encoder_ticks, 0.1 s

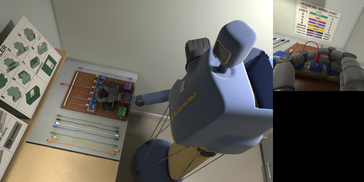R joints -22 12 -8 105 22 1 90, 655 -339 84, 98 -18 -7, -17 -97 19, 5, tips 0 -16 158, 15 8 160, -15 14 160. Torso joints 933. Base. Camera 493 590 1557, -9 -55 -83, -99 -2 12
1797,2185,1955,3242,2297,2063,3067,5,0,-16,158,15,8,160,-15,14,160,933,0,0,2048

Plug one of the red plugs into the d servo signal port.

1796,2185,1955,3244,2297,2061,3067,0,0,-12,156,15,4,158,-15,9,158,933,0,0,2048
